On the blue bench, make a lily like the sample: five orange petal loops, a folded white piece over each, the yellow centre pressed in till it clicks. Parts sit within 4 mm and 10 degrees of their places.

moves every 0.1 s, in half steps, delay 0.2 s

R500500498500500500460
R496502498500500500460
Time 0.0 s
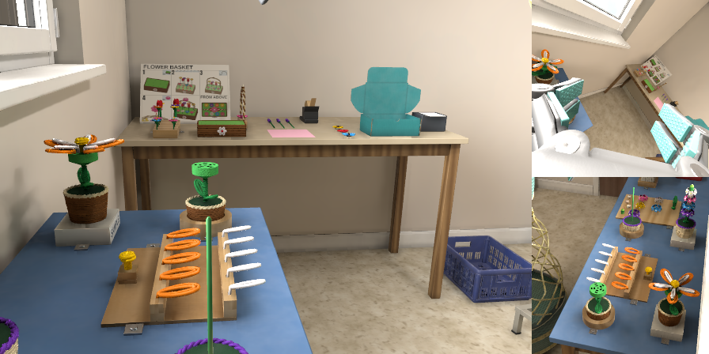C516 R503473474448546572564464568112e596409528

R492504495498500498460
R481516489497498492460
R469534482493496485464
R458558475490492477500
R452578471484488471500
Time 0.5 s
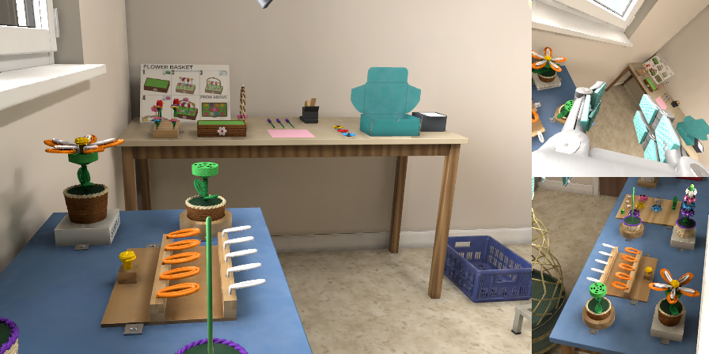C516 R499477472450551570561463570046e591409526

R450598468478484464500
R454610469477482460500
R458616469473478458500e441562516
R460620471471474458500e446572524
R462620475469474460500e450576527
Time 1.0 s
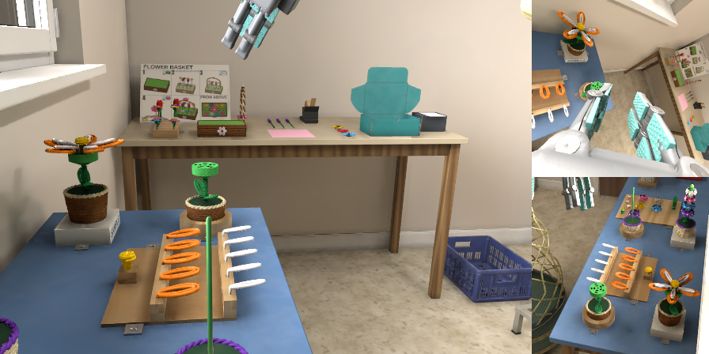C516 R487503464464577552537460584038e574419526

R464620477467474462500
R462620475465472463500
R460620477466472468500
R455616481468474472500
R453610483470476476500
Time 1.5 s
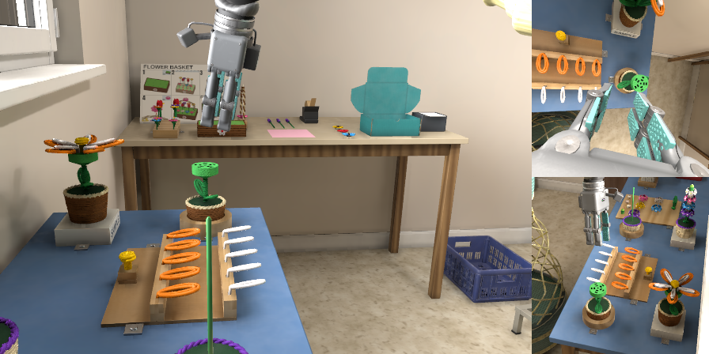C516 R476536458487597520503480598038e560439530

R457594487475482484500
R461574489485488491500
R471554492490492495500e470546494
R478536494
R486520497
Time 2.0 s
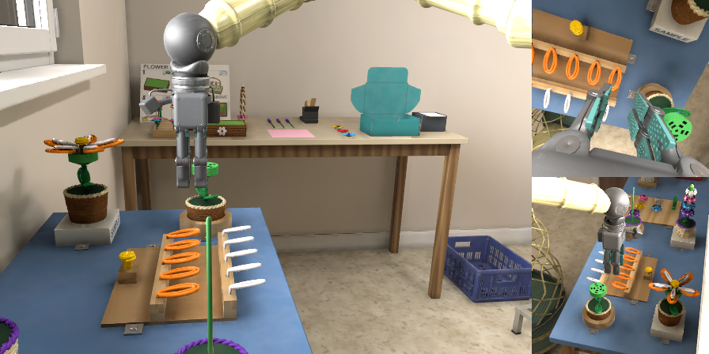C516 R465559454501600501487499599038e548456528

R492508497
hold
R500500500
hold
R500500500
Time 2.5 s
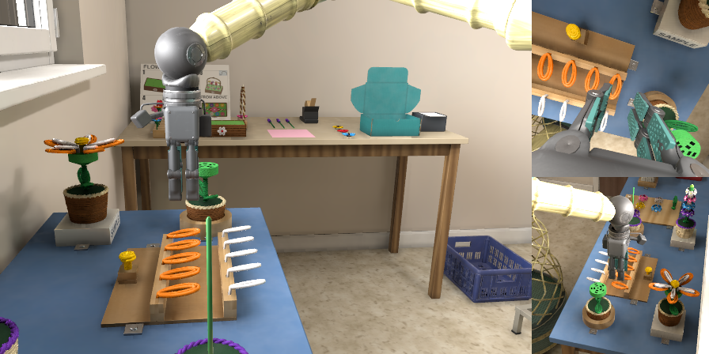C516 R463562454500600500487500599038e546458528

hold
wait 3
R500502498
R500506496
R503512492
R503516490
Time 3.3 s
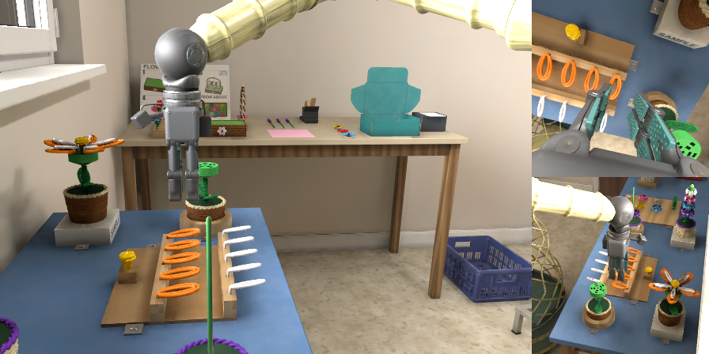C516 R463563453500600500487500599038e546459527

R503520488
R503522488
R505524488
R505526490502500500500
R503530492
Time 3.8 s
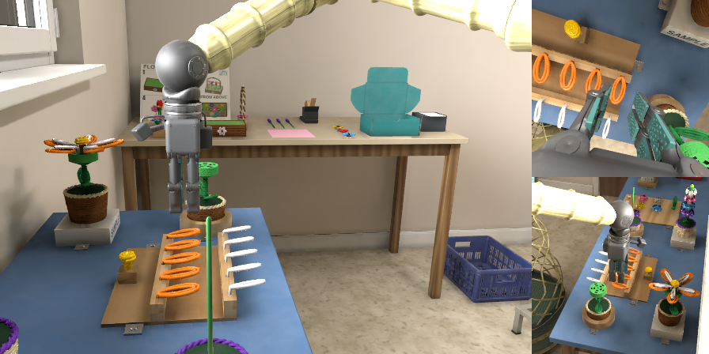C516 R464568451500600500487500599038e543461526

R500532494
R500530498
R500524500
R500520500
R500520498
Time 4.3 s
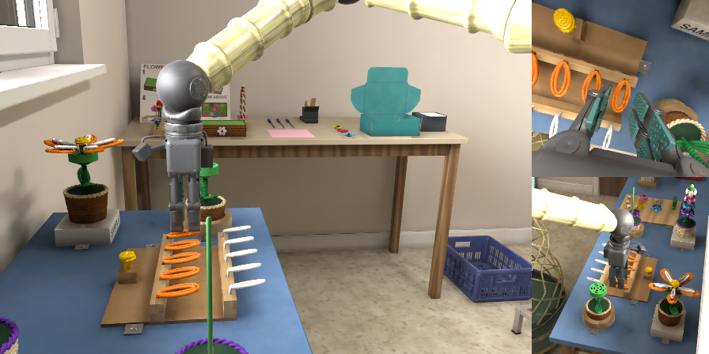C516 R464577450500600501487499599038e541464524

R500516498
R500512498
hold
hold
R500498500500500500476
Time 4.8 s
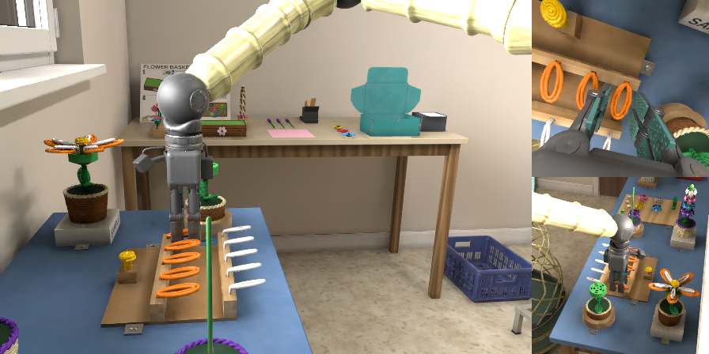C516 R464580450500600501487499599038e539465524

hold
hold
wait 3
R502496498
R502492498
R502482500
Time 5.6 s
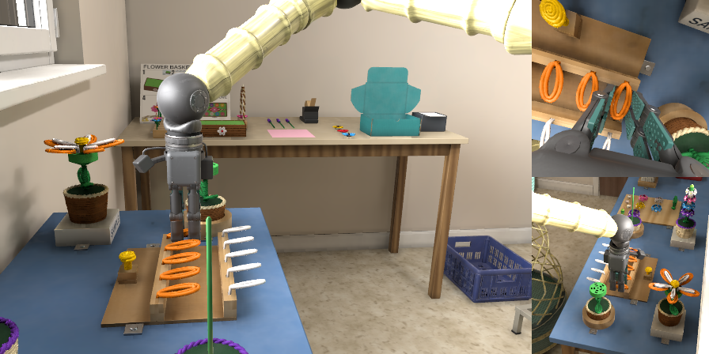C516 R464580450500600501487499599029e540465524

R502466500
R502442500500498500500
R502422500500494500500
R504398504500492498500
R507382513500488496500e537460519
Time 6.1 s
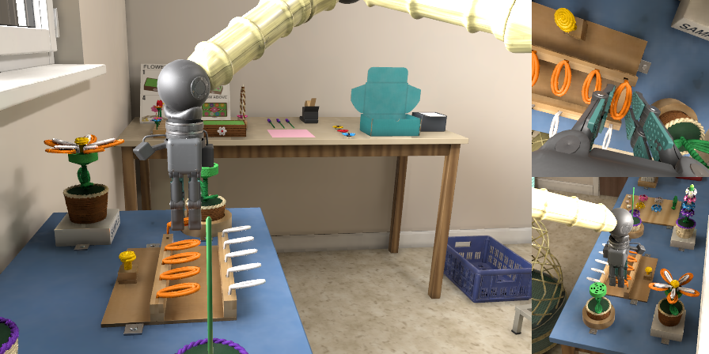C516 R464570450500600501486499599029e543460525

R514376529500484496500
R521384548500482496500
R531412574502480496500
R539442597502480496500
R546482608500482494500
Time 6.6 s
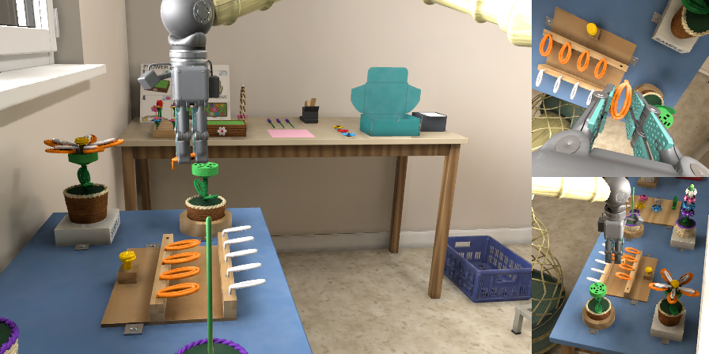C516 R469538461502600501470499595029e558450534

R546516608502484494500
R538542589502488496500
R526548564502492498500
R515546539502494498500
R509538519
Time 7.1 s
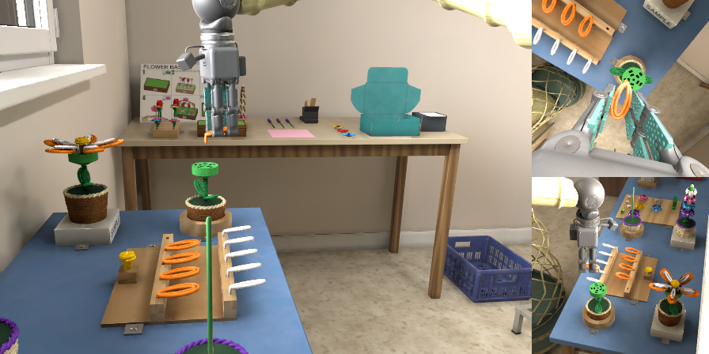C516 R479541484505600502459500591029e575456547

R504524506e502516506
R502510500
R500502498
hold
hold
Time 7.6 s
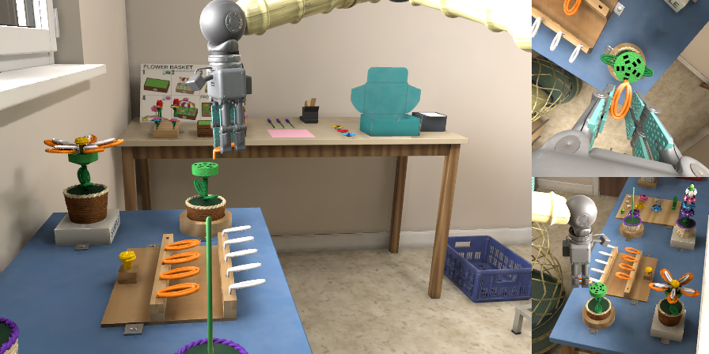C516 R481548488505600502457500590029e576460548

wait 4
R500498498
hold
hold
hold
R500502498
R500506498498500502500
R502510500
R502510500498500502500
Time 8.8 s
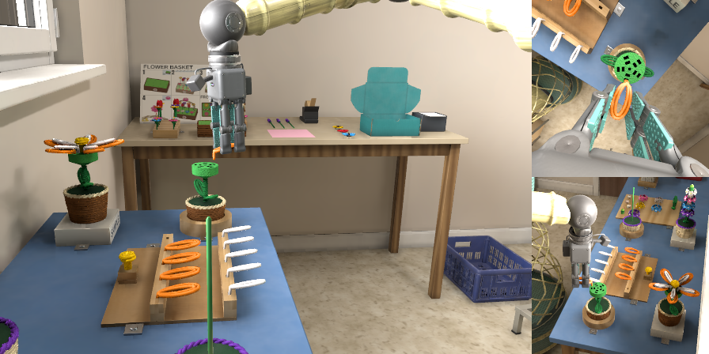C516 R480549487505600502457500590029e576460549

R500510498
R500508498
R500508498
R500508498
R500510500
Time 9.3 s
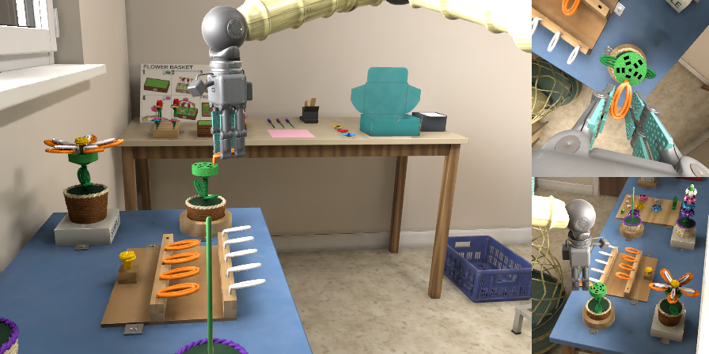C516 R481552488504600501457501590029e576461549

R500512498
R500508498
R500504498
hold
hold
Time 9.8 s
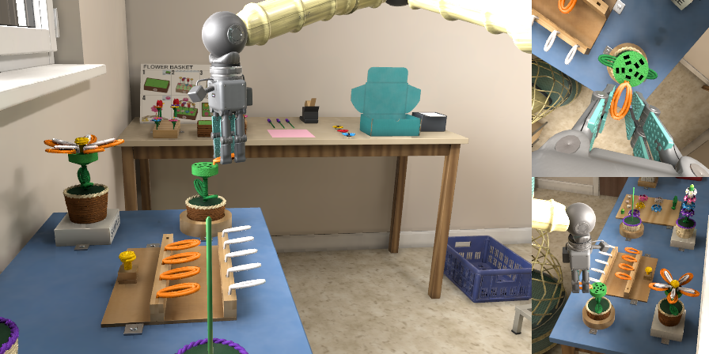C516 R481554488504600501457501590029e575462549

hold
R500500498500500500510
R500500498500500500509
hold
hold
R500496500
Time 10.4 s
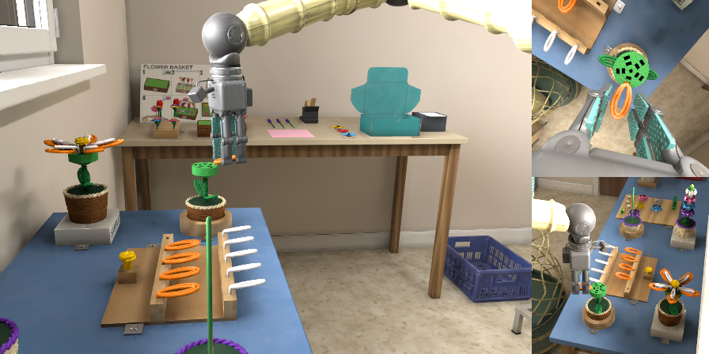C516 R481554487504600501457501590038e575462549

R500492500
R500486496
R499476490
R494466473500502502500
R487462451500506502500
R481466426500510500500
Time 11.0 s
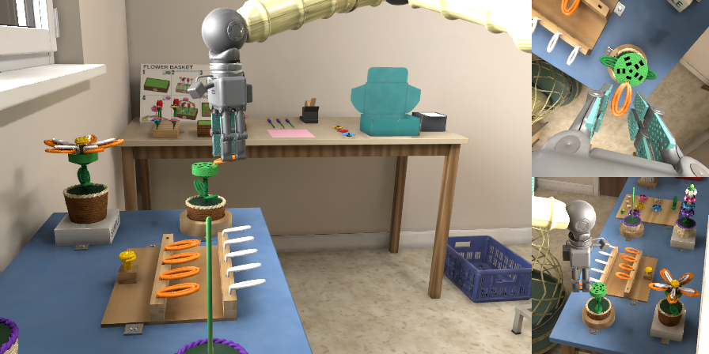C516 R480550486504600501457501590038e575460548

R473476404500512500500
R468492389500514502500e426476445
R468506381500518502500e420484438
R470524386498520502500
R469544394498518504500
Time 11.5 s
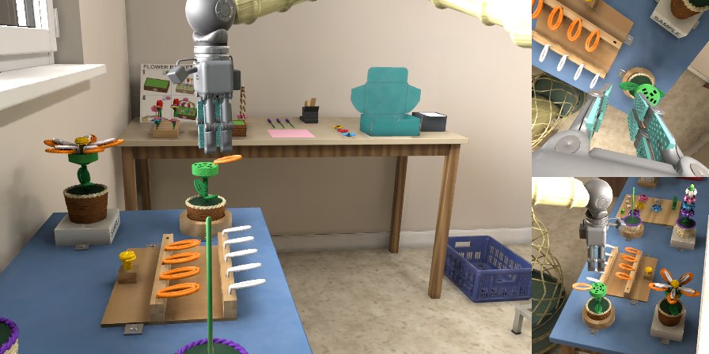C516 R473544463502600501467500594038e558453535

R474564410500516504500
R481580430500516502500
R487586455498512502500
R492582477498508504500
R497568492498506502500
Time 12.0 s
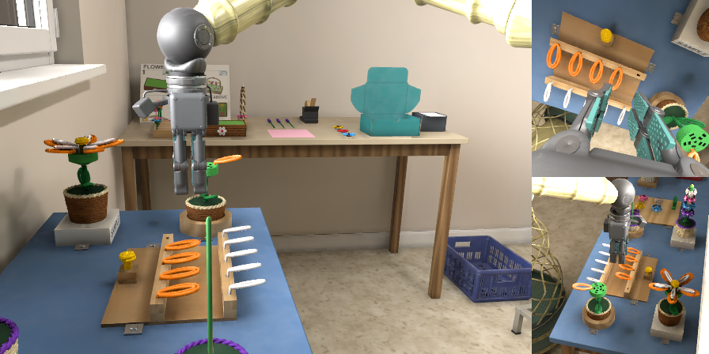C516 R467560439501600501483499598038e539456520

R500550496
R500530498500502502500
R500516500
Re500510504
hold
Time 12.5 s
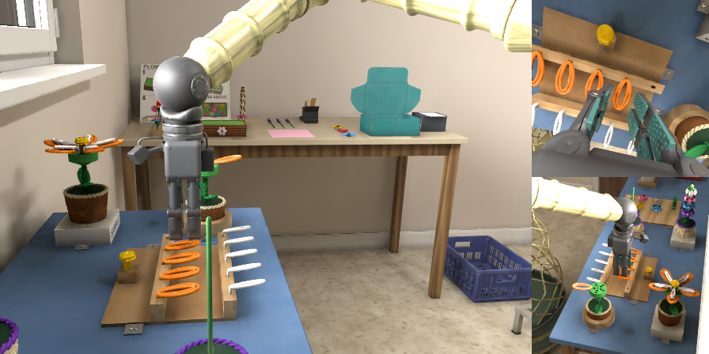C516 R466574437500600500486500599038e536461518

hold
hold
hold
R500500500
hold
hold
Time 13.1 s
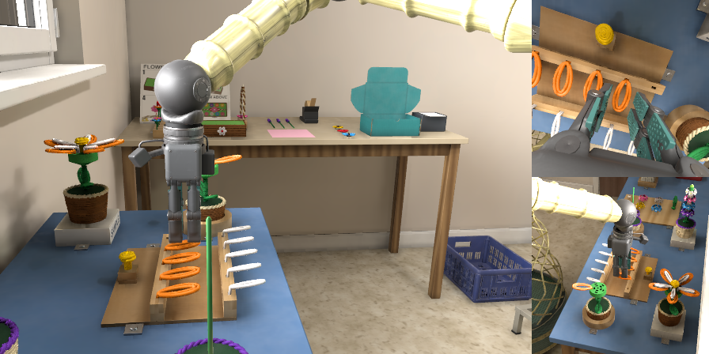C516 R466574437499600500487500599038e536462518

hold
R500506500
R500514500
R500520500500498498500
R500522500
R500518500500500500500
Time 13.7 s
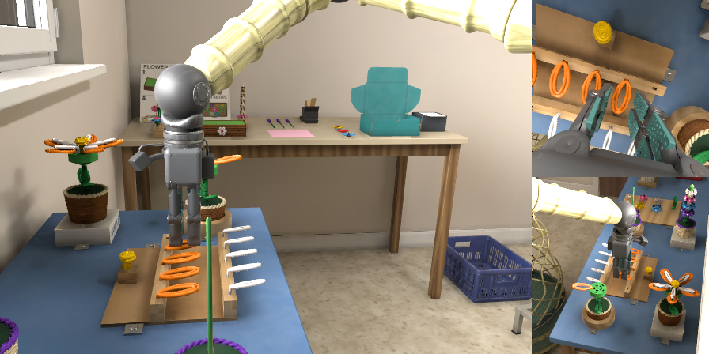C516 R466577437500600500486500599038e535463518

R500512500
hold
hold
R500500498500500500476
hold
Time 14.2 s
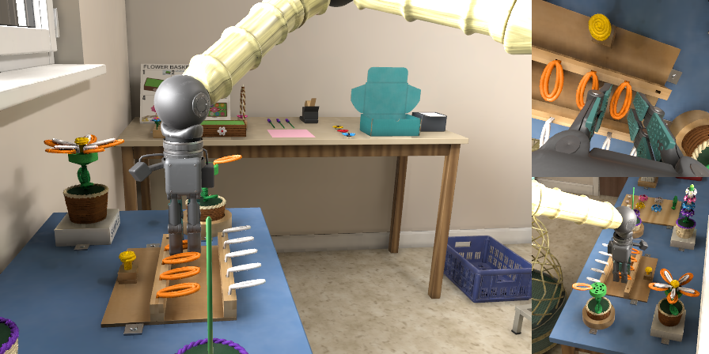C516 R466580437500600500486500599038e534465518

R500500500
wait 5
R500500500
hold
hold
R500498500
R500492500
R500480502
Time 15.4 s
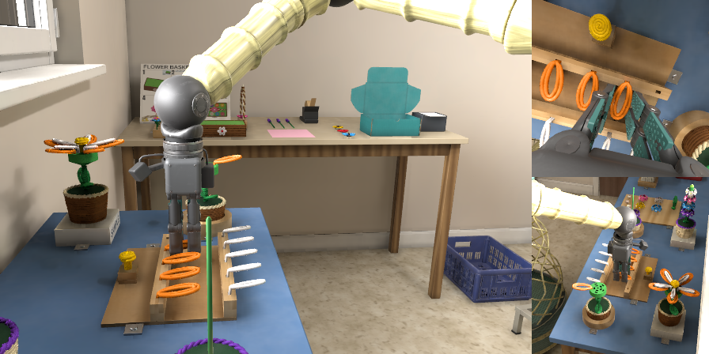C516 R466580437500600500486500599029e534465518

R502466502500502500500
R504444506500510500500
R507422515500520500500
R512406527500534498500
R515398543500548496500
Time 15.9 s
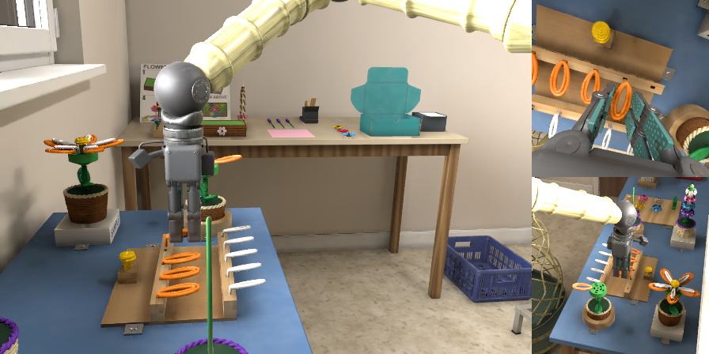C516 R466571438500600500491500600029e539459520

R520400562500560494500
R527410578498566494500
R530432592498568494500e580482558
R531458596498562494500
R528490586498550496500
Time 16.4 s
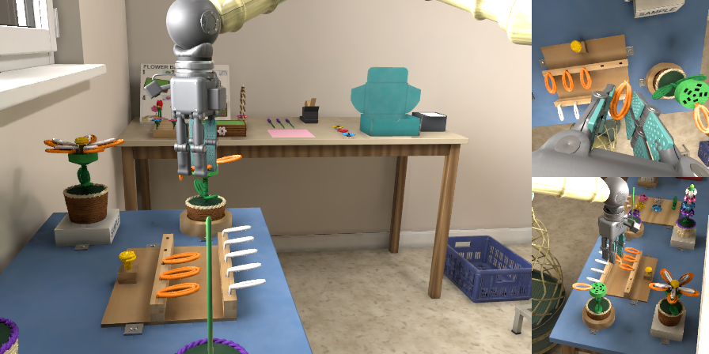C516 R472545454502600498540501591029e557448532

R523516570500540496500
R515532543500526498500
R507534521500514498500
R503524508
R500510502
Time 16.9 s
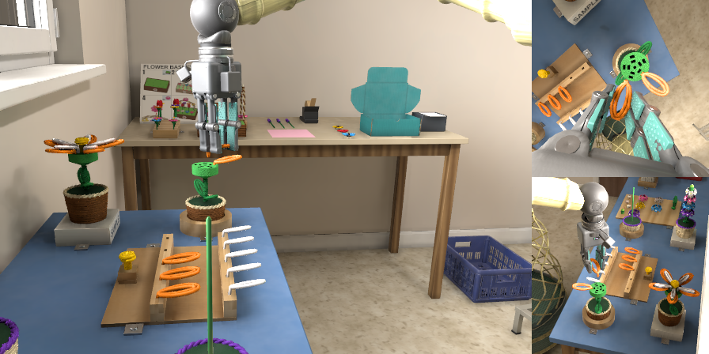C516 R478547472504600495571501570029e568451541

R500502498
R500500498
hold
hold
hold
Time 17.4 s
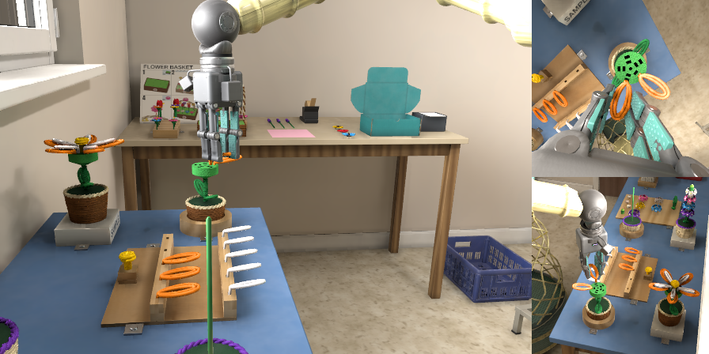C516 R478549473504600496572500569029e568451541

R502502498504500502500
R502506500507502509500
R502506500507502509500
R502506500
R500508498
R500510498
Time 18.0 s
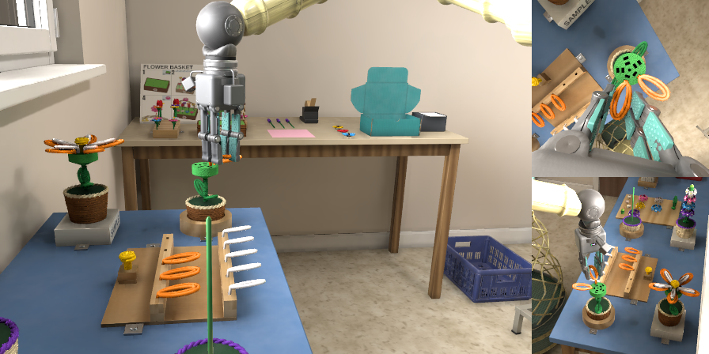C516 R478550473500600500573500569029e568450541

R500510498
R500510498
R500510500
R500508500
hold
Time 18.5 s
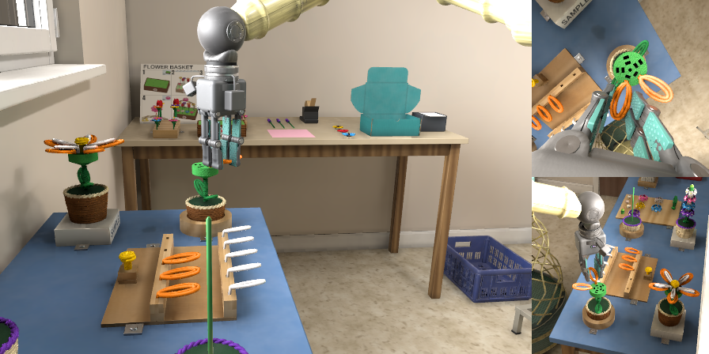C516 R478553473500600500573500569029e567451541

R500502498
hold
hold
hold
R500498500500500500510
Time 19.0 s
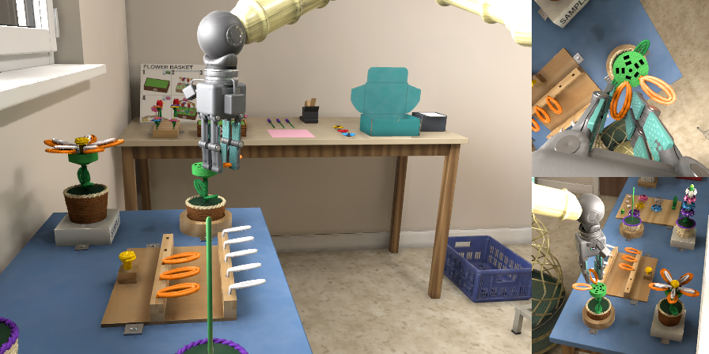C516 R478554473500600500573500569029e567452541

R500498500500500500509
hold
hold
R500498498
R500494498
R500484496500498500500
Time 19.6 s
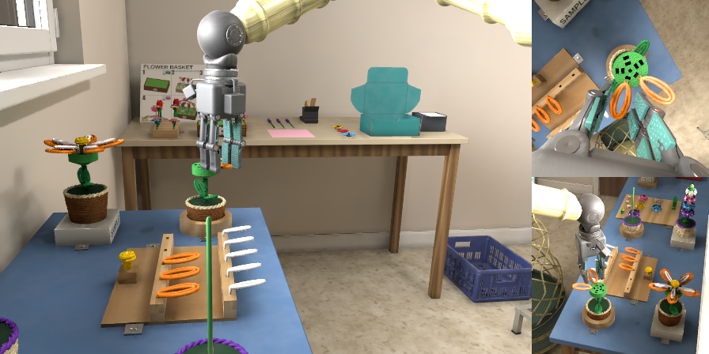C516 R478554473500600500573500569038e567452541

R499472490500496500500
R494466470500488500500
R490464445502476500500
R484476419502462500500
R479498398500450500500e435494451
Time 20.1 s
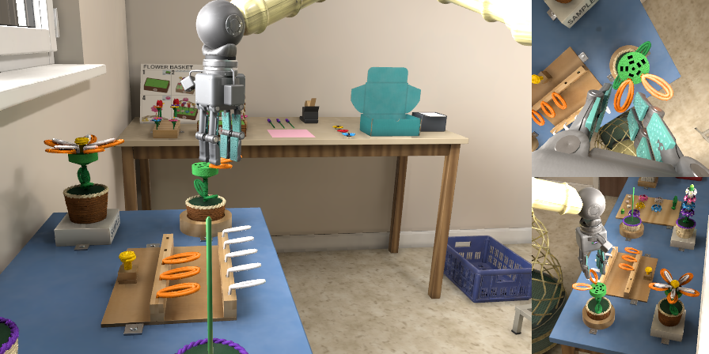C516 R477548469500600500568501574038e564448538

R476522388500442500500e422510444
R476544390500438500500
R479560398500438500500
R481570404500440502500
R484574421498450502500
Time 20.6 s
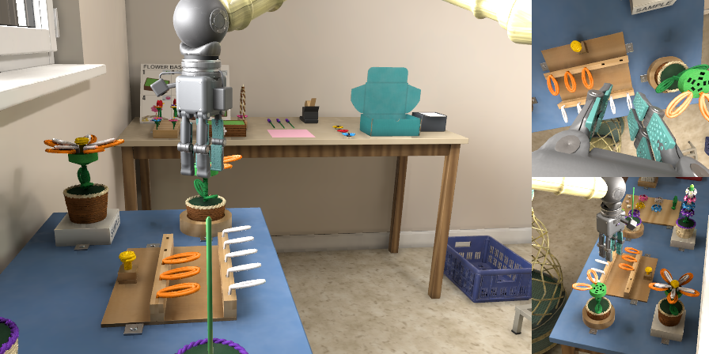C516 R471552442500600501524499597038e544450522

R488574441498462502500
R493566463498476502500
R495552480500488502500
R499534492500494500500
R498516498
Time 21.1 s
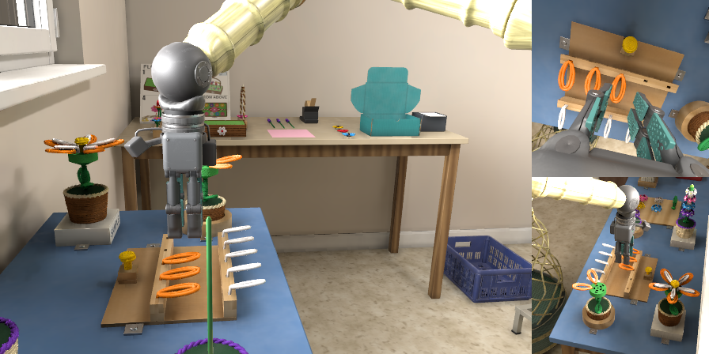C516 R468572425500600500487500599038e531459511

R500508500
hold
hold
hold
hold
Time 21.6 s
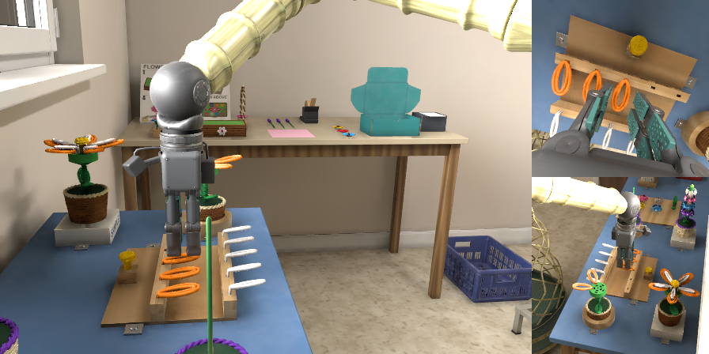C516 R468574424500600500486500599038e530460510

hold
R500506500500502502500
R500512498
R500518498
R500522498
R500520500
R500512500
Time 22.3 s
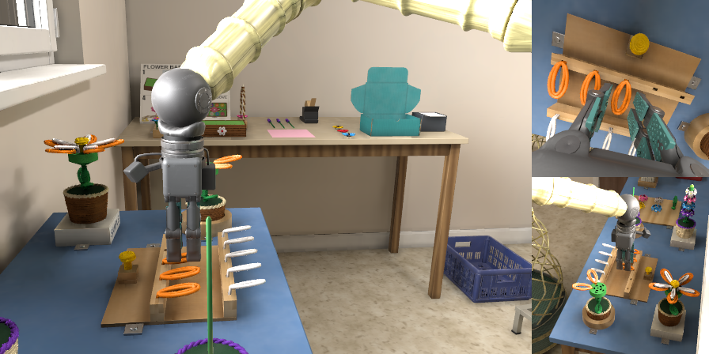C516 R468579424499600500487500599038e529462510

R500504500
hold
R500500500500500500476
hold
hold
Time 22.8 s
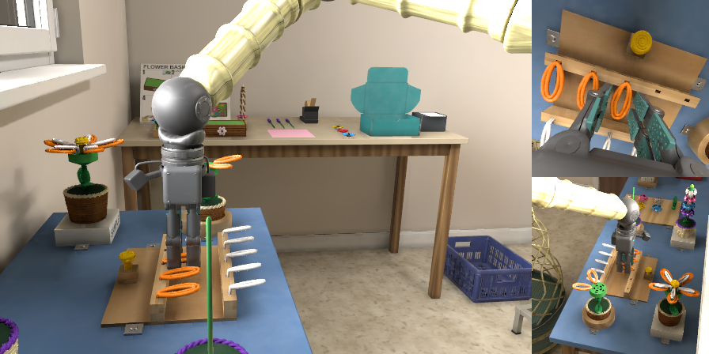C516 R467580424499600500487500599037e529463509

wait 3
R500498498
R500492500
R502482500
R502470502
R502454506500494500500
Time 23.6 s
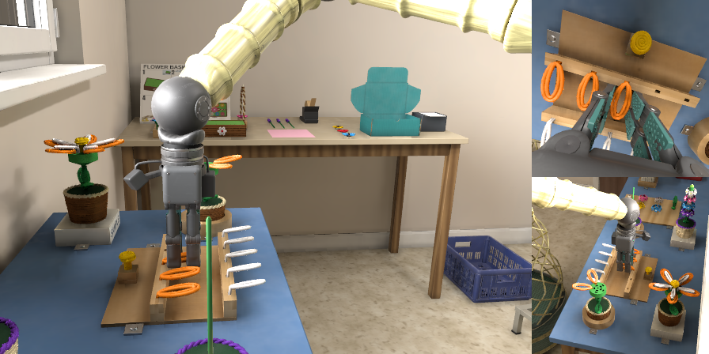C516 R467579424499600500487500599029e529462510

R501436516500486498500
R502422534500472498500e537480539
R500418552500460498500e549478550
R501422570500448498500e554482554
R500428582502440498500e556488554
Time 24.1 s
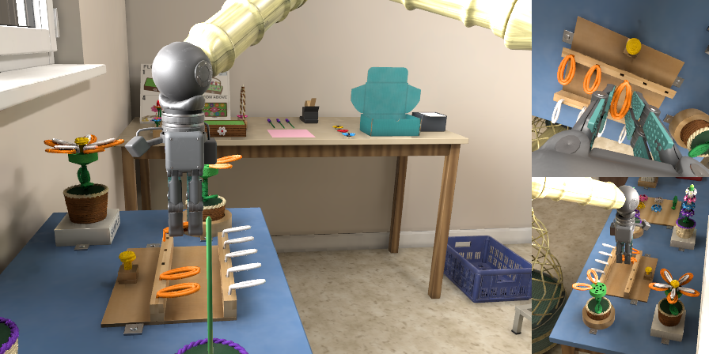C516 R468561432500600500468500595029e538456518

R499438592504434498500
R499446596504432498500
R499458600504432498500
R499466604504430498500
R498476608504432498500
